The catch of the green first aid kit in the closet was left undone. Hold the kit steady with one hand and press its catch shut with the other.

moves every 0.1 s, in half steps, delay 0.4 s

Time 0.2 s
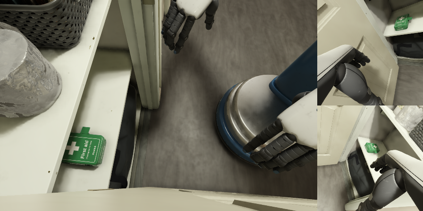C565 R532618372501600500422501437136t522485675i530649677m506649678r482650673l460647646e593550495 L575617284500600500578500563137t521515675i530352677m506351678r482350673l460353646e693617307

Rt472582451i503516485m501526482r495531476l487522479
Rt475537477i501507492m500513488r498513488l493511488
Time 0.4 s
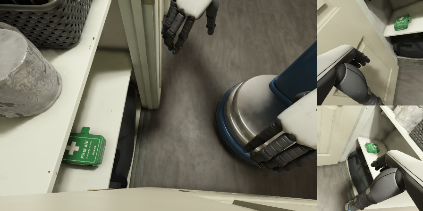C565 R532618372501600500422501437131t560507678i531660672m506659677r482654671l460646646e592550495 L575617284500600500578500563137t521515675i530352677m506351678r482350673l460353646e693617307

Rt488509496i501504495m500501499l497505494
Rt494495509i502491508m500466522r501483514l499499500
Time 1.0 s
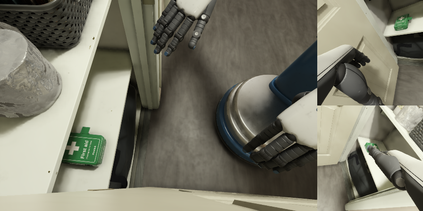C565 R532618372501600500422501437039t583644608i537696647m506711652r475702642l445669628e592550495 L575617284500600500578500563137t521515675i530352677m506351678r482350673l460353646e693617307

Rt487494501i500492503l510484452
Rt499497501m500500491
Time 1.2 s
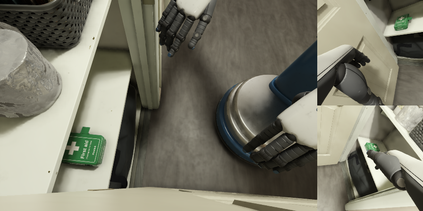C565 R532618372501600500422501437000t575633623i540679661m507624678r479639672l448643645e592550495 L575617284500600500578500563137t521515675i530352677m506351678r482350673l460353646e693617307

Rt501497501m500502494l501501497
R495492494499502503500l501500497 L494492501502498504500t500497501i500503501m500504500r500504500l500503501e491500489
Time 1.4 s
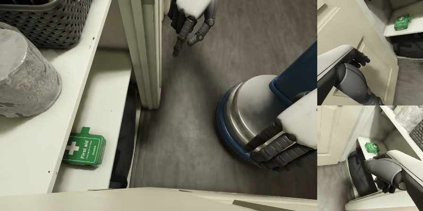C565 R532618372501600500422501437000t552617634i541662670m507555609r485552609l463555612e592550495 L575617284500600500578500563137t521515675i530352677m506351678r482350673l460353646e693617307

R483484481497506508500t499499500l500500497 L478480501506496508500t500493501i500507501m500507500r500507500l500505503e479500468
R467474467493510514500l500500497 L460466498513494514500t500490501i500510501m500510500r500510500l500506503e464498440
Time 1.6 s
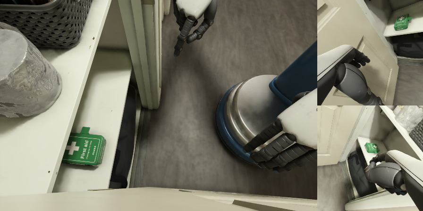C565 R532618372501600500422501437000t546614633i541657672m508555596r485553585l469552583e592550495 L575617284500600500578500563137t521515675i530352677m506351678r482350673l460353646e693617307

R453466455491514519500 L442454498518492520500t500490500i500510500m500510500r500510500l500505503e451494417
R445458446488518523500l501501498 L430444496520488524500t500490500i500509500m500510500r500510500l501506503e444488405
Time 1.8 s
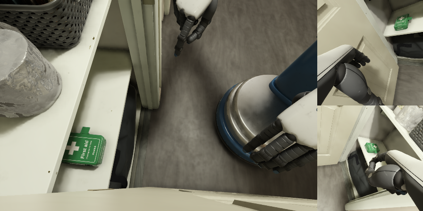C565 R532618371501600500422501437000t547612634i541656672m508556592r486554584l469553582e592550495 L575617284500600500578500563137t521515675i530352677m506351678r482350673l460353646e693617307

R438454440487520525500 L422438498523488527500t500495500i500509500m500510500r500510500l500505502e441482404
R434454438488520527500 L419436500524488529500t500495500i500504500m500505500r500505500l500504502e442476406
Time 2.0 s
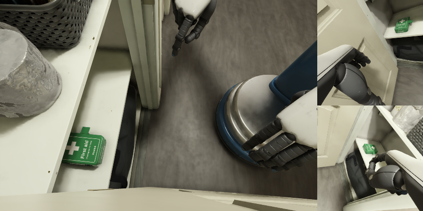C565 R529616369497600499420497440000t547611634i541656672m508557591r486554584l469552580e592552494 L572614285496600502577501564131t521510677i530358678m506357678r482356673l460357648e692617304

R435454435486520528500 L419436500524486529500t500495500i500503500m500504500r500504500l500502501e445474408
R439456438486520526500 L424440502523488527500t500493501m500501500l500503501e451470417
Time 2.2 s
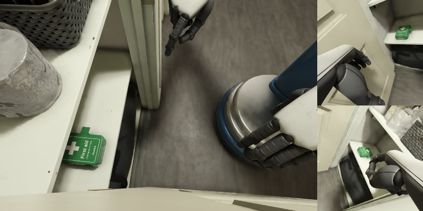C565 R523613364490599496418490444000t546611634i541656672m508557591r486554584l469553578e590557491 L565610285489599509574503567117t522503677i530365678m506364678r482363673l461362651e687616296

R444460444487518524500 L430444501521488528500t500499500i500500499m500501500r500501500l500499500e458470427
R453466453490514522500 L441452500518490525500t500498500i500500499m500501500l500501500e468474440
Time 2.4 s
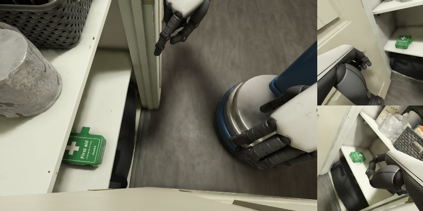C565 R515608357481598493415480451000t546611634i541656672m508557591r486554584l469553578e588565485 L556603285479597516571504570108t522499677i530371678m506370678r482370673l461366652e681614286

R461472463493512519500 L452462500515492519500t500494500i500503500m500503500l500502501e473478451
R472478473493510514500 L465470500511494515500t500501500i500501501m500501500e479480463
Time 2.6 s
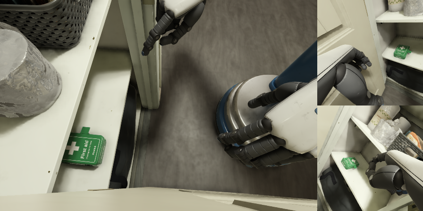C565 R508604350472595490414470459000t546611634i541656672m508557591r486554584l469553577e586574476 L546597286469593522567505574103t522496677i530372678m506372678r482371673l461366652e675612276

R483486481495506509500 L477480502509496509500e485484472
R492490488496502506500 L488486503505498506500i500499500m500499500e493490484
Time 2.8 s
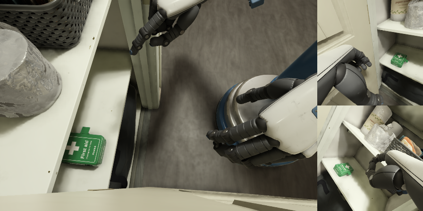C565 R501600345464592488414462465000t546611634i541656672m508557591r486554584l469553577e585582467 L539591286461588527564505577101t522494677i530372678m506372678r482372673l461367653e670609269

Le497496493
L502496499
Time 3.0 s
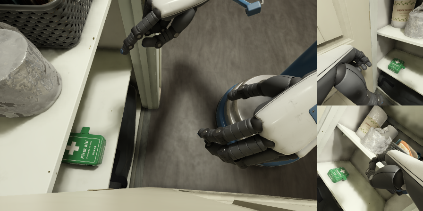C565 R497597341458590488415456470000t546611634i541656672m508557591r486554584l469553577e584587461 L534588286455584530561505579096t522490677i530373678m506374678r482372673l461368653e667606263

R503498501
hold
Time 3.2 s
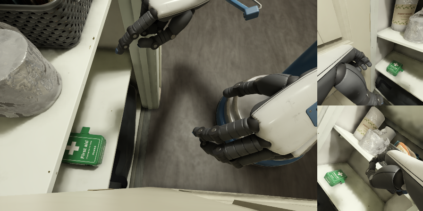C565 R495596339456589487416454472000t546611634i541656672m508557591r486554584l469553577e584590457 L531586287453582531560504580100t522494677i530373678m506373678r482372673l461370654e666604260

hold
hold
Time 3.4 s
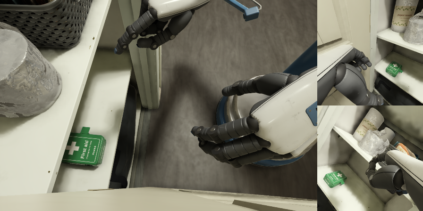C565 R495595339455588487416453472000t546611634i541656672m508557591r486554584l469553577e584590456 L531586287452582531560505580101t522495677i530373678m506373678r482372673l461370654e665604259

R504496500 L506496499
hold
hold
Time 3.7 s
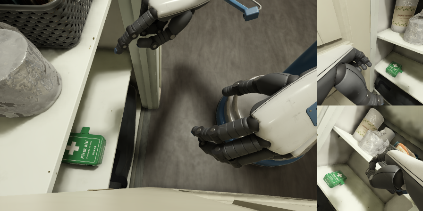C565 R495596339455588487416453472000t546611634i541656672m508557591r486554584l469553577e584590457 L531586287452582531560505580101t522495677i530373678m506373678r482372673l461370654e665604259

hold
hold
Le499510527
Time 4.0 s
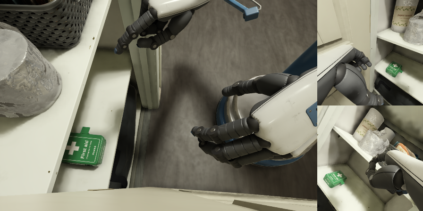C565 R495596339455588487416453472000t546611634i541656672m508557591r486554584l469553577e584590457 L531586287452582531560505580101t522495677i530373678m506373678r482372673l461370654e666604259

Le501518555
Le501520565
R503496501 Le501512546
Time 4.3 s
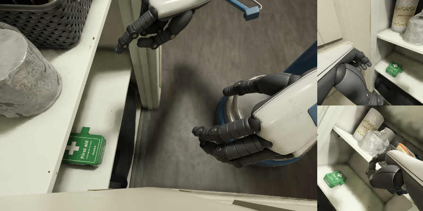C565 R495595339455588487416453472000t546611634i541656672m508557591r486554584l469553577e584590457 L531585287452582531560505580101t522495677i530373678m506373678r482372673l461370654e666604259

hold
hold
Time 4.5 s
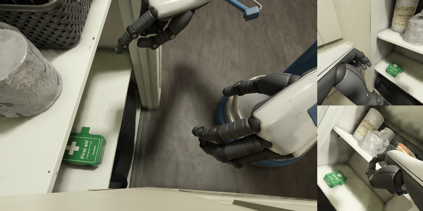C565 R495595339455588487416453472000t546611634i541656672m508557591r486554584l469553577e584590457 L531585286452582531560505580101t522495677i530373678m506373678r482372673l461370654e666605261

L502498499
hold
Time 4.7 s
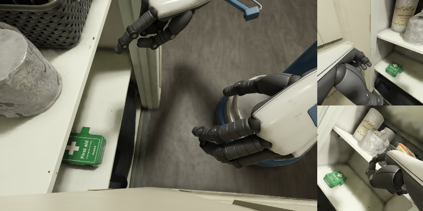C565 R495595339455588487416453472000t546611634i541656672m508557591r486554584l469553577e584590457 L531585287452582532560505580101t522495677i530373678m506373678r482372673l461370654e666607268

hold
R503498501
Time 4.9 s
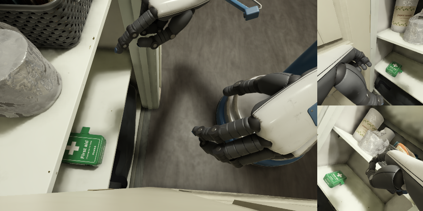C565 R495595339455588487416453472000t546611634i541656672m508557591r486554584l469553577e584590457 L531585287452582532560505580101t522495677i530373678m506373678r482372673l461370654e666607270

R503504501e499510494 L502504499e498506501
R503514501e499520494 L502514499e498516501
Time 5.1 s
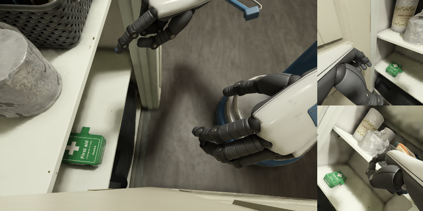C565 R495595339455588487416453472000t546611634i541656672m508557591r486554584l469553577e584590457 L531586286452582531560505580101t522495677i530373678m506373678r482372673l461370654e666608270

R504526498e498530495 L504526500e498528501
R502534499e497538497 L503534501e498538501
R502544499e498546496 L502544499e500544500
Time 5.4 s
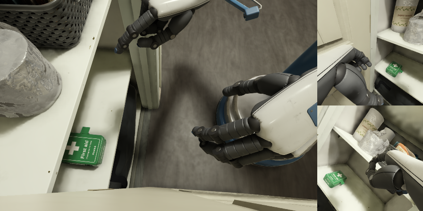C565 R495595339455588487416453472000t546611634i541656672m508557591r486554584l469553577e584590457 L531586287452582531560505580101t522495677i530373678m506373678r482372673l461370654e666607270

R503552501e503548497 L502552499e504548500
R504550500e503548497 L504552498e504546500
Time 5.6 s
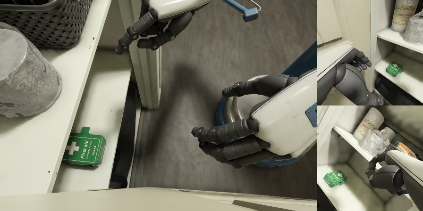C565 R495597339455588487416453472000t546611634i541656672m508557591r486554584l469553577e585592456 L531587287452582531560505580101t522495677i530373678m506373678r482372673l461370654e666609270

R504544500e498546496 L504546500e503544501
R502540499e497544497 L503540501e498544501
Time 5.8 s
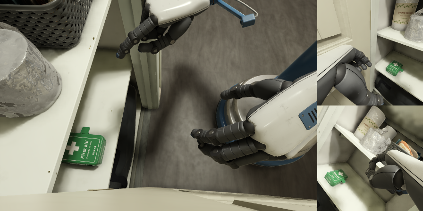C565 R495601339455588487416453472000t546611634i541656672m508557591r486554584l469553577e584596456 L531591287452582531560505580101t522495677i530373678m506373678r482372673l461370654e666613271

R502540499e496544495 L503540501e498542501
R502542499e497544497 L502542499e500542500
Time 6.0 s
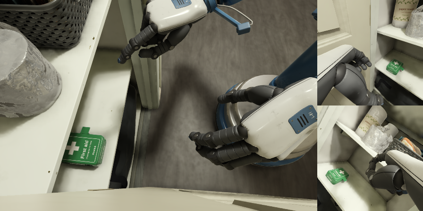C565 R495607339455588487416453472000t546611634i541656672m508557591r486554584l469553577e585601456 L531597287452582531560505580101t522495677i530373678m506373678r482372673l461370654e667618271

R503538501e497542497 L502540499e497542499
R503540501e497544497 L502540499e497542499
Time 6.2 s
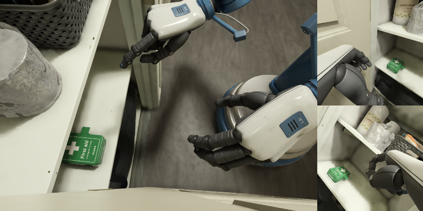C565 R495612339455588487416453472000t546611634i541656672m508557591r486554584l469553577e585606456 L531602287452582531560505580101t522495677i530373678m506373678r482372673l461370654e667623271

R502540499e497544497 L503542501e498544501
R502542499e497544497 L504544500e500544500
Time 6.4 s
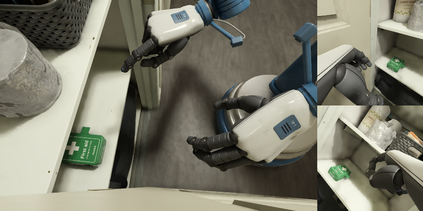C565 R495616339455588487416453472000t546611634i541656672m508557591r486554584l469553577e585610456 L531606287452582531560505580101t522495677i530373678m506373678r482372673l461370654e667627271

R502542499e497544497 L502542499e500544500
R503542501e498544496 L502540499e497542499
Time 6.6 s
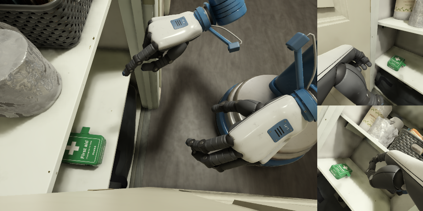C565 R495621339455588487416453472000t546611634i541656672m508557591r486554584l469553577e585615456 L531611287452582531560505580101t522495677i530373678m506373678r482372673l461370654e667632271

R503538501e497544497 L502538499e497542499
R503538501e497544497 L503540501e498542501
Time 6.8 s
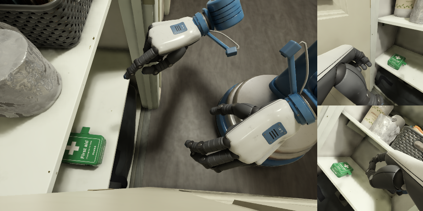C565 R495625339455588487416453472000t546611634i541656672m508557591r486554584l469553577e585619456 L531615287452582531560505580101t522495677i530373678m506373678r482372673l461370654e667636271

R502538499e497544497 L502540499e498542501
R502540499e497544497 L502540499e498542501
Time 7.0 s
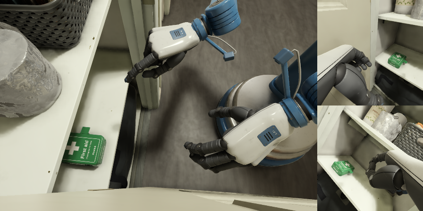C565 R495630339455588487416453472000t546611634i541656672m508557591r486554584l469553577e585624456 L531620287452582531560505580101t522495677i530373678m506373678r482372673l461370654e667641271

R502540499e497544497 L502540499e499542498
R504536500e495542498 L503536501e497542499
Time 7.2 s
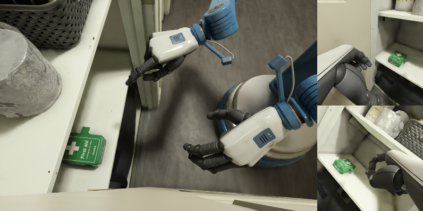C565 R495635339455588487416453472000t546611634i541656672m508557591r486554584l469553577e585628456 L531625287452582531560505580101t522495677i530373678m506373678r482372673l461370654e667645271

R503528501e489540496 L503528501e492540497
R502516499e489528496 L502516499e493528499
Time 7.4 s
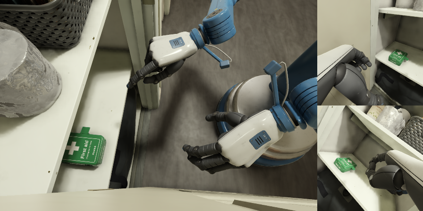C565 R495639339455588487416453472000t546611634i541656672m508557591r486554584l469553577e585633456 L531629287452582531560505580101t522495677i530373678m506373678r482372673l461370654e667650271

R502506499
hold
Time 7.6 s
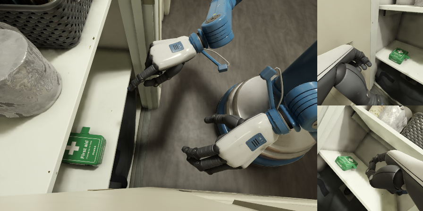C565 R495643339455588487416453472000t546611634i541656672m508557591r486554584l469553577e585638456 L531634287452582531560505580101t522495677i530373678m506373678r482372673l461370654e667654271

L504498500
hold
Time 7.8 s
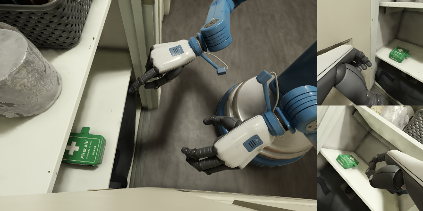C565 R495647339455588487416453472000t546611634i541656672m508557591r486554584l469553577e585642456 L531637287452582531560505580101t522495677i530373678m506373678r482372673l461370654e667659271

hold
hold
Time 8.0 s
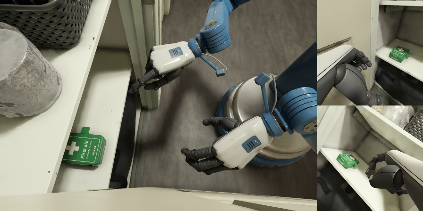C565 R495648339455588487416453472000t546611634i541656672m508557591r486554584l469553577e584643456 L531638286452582531560505580101t522495677i530373678m506373678r482372673l461370654e666660271

R502500499
R502504499e497508497 Le493504499
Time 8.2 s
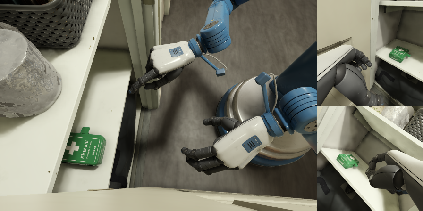C565 R495648339455588487416453472000t546611634i541656672m508557591r486554584l469553577e584643456 L531638287452582531560505580101t522495677i530373678m506373678r482372673l461370654e666660271

R503510501e497516497 L502496499e488510499
R503516501e497522497 Le486514498
R502520499e498524496 Le484516498
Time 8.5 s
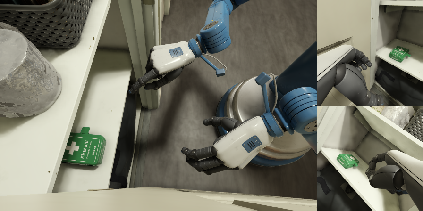C565 R495648339455588487416453472000t546611634i541656672m508557591r486554584l469553577e584643456 L531638287452582531560505580101t522495677i530373678m506373678r482372673l461370654e666660271

R502524499e498528496 Le481518497
R503530501e497532497 Le477522497
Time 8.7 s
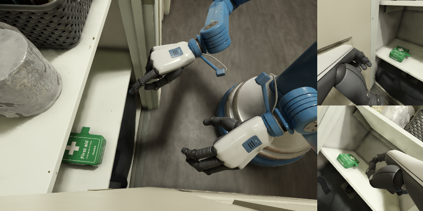C565 R495648339455588487416453472000t546611634i541656672m508557591r486554584l469553577e584644456 L531638287452582531560505580101t522495677i530373678m506373678r482372673l461370654e666660270

R503534501e497536499 Le475524498
R502536499e497540497 Le471526498
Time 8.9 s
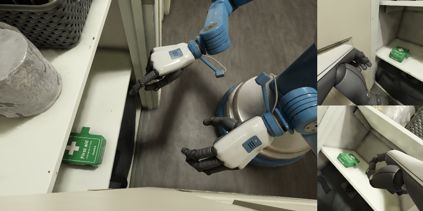C565 R495650339455588487416453472000t546611634i541656672m508557591r486554584l469553577e584646456 L531638286452582531560505580101t522495677i530373678m506373678r482372673l461370654e664662270

R502538499e497542497 L501496502e471526498
R502540499e498544496 Le468526497
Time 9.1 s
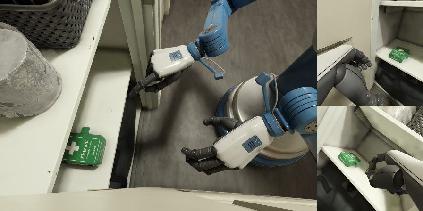C565 R495653339455588487416453472000t546611634i541656672m508557591r486554584l469553577e584649456 L531638286452582531560505580101t522495677i530373678m506373678r482372673l461370654e663664270

R503542501e499544498 Le468526497
R503542501e499546498 Le468526497
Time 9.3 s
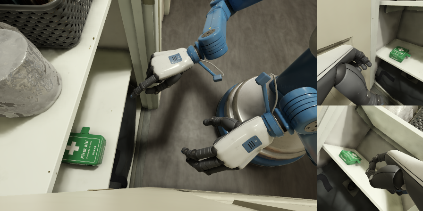C565 R495657339455588487416453472000t546611634i541656672m508557591r486554584l469553577e584652456 L531638286452582531560505580101t522495677i530373678m506373678r482372673l461370654e660667270

R502542499e499546498 Le468526497
R502542499e498544496 Le468524497
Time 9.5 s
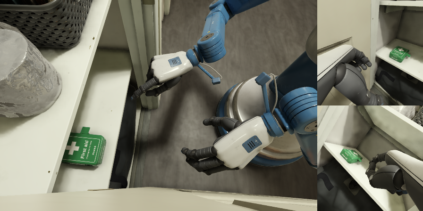C565 R495661339455588487416453472000t546611634i541656672m508557591r486554584l469553577e584657456 L531638287452582531560505580101t522495677i530373678m506373678r482372673l461370654e657669270

R502542499e499544498 L502498499e468524497
R503540501e497544499 Le468524497
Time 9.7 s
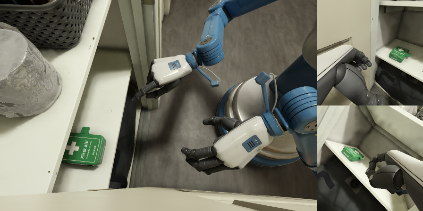C565 R495666339455588487416453472000t546611634i541656672m508557591r486554584l469553577e584661456 L531638287452582531560505580101t522495677i530373678m506373678r482372673l461370654e654672269

R503536501e495544498 Le468522497
R502534499e495540498 Le471520498
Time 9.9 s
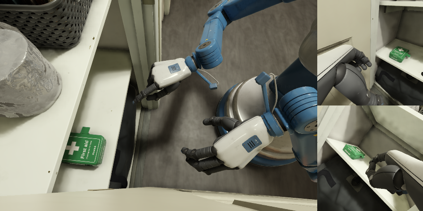C565 R495671339455588487416453472000t546611634i541656672m508557591r486554584l469553577e585666456 L531638287452582531560505580101t522495677i530373678m506373678r482372673l461370654e651675269

R500530500e497534497 L502498499e475516498
R500526500e497528497 L502498499e479514498
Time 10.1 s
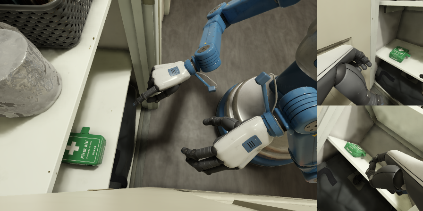C565 R495675339455588487416453472000t546611634i541656672m508557591r486554584l469553577e585670456 L531638287452582531560505580101t522495677i530373678m506373678r482372673l461370654e647677269

R503522501e499524498 Le484512498
R503518501e499520498 Le487510499
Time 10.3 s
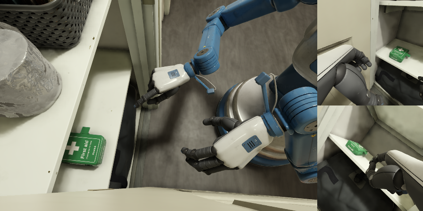C565 R495680339455588487416453472000t546611634i541656672m508557591r486554584l469553577e584675456 L531638287452582531560505580101t522495677i530373678m506373678r482372673l461370654e644680269

R502512499e498514496
R502506499e497508497
